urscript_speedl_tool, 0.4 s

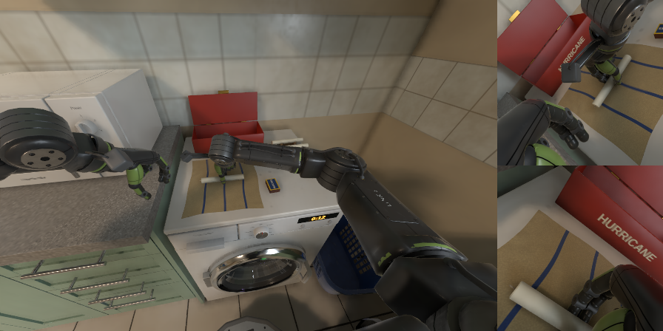R -97 439 456, 0 100 -1, -14 1 99, 17, tips 15 30 124, 25 61 126, 6 62 125, -10 43 56, -22 41 51. L -237 311 292, 0 100 1, -30 1 -95, 42, tips 15 -19 124, 24 -75 125, 6 -75 125, -10 -40 66, -22 -39 60. Base. Camera 1305, 0 64 77, 100 0 0

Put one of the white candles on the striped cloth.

speedl(in_tool([0.000, 0.000, -0.001, 0.00, 0.00, 0.00]), a=5) # right
rq_move(129) # right
set_thumb([-0.001, -0.043, 0.002]) # right
set_index([-0.001, 0.047, 0.001]) # right
set_middle([0.000, 0.043, 0.001]) # right
set_ring([0.000, -0.006, 0.010]) # right
set_little([-0.001, -0.001, 0.008]) # right
speedl(in_tool([0.000, 0.000, 0.000, 0.00, 0.00, 0.00]), a=5) # left
rq_move(143) # left
set_thumb([0.000, 0.000, 0.000]) # left
set_index([0.000, 0.000, 0.000]) # left
set_middle([0.000, 0.000, 0.000]) # left
set_ring([0.000, 0.000, 0.000]) # left
set_little([0.000, 0.000, 0.000]) # left
set_base([0.000, 0.000, 0.000])
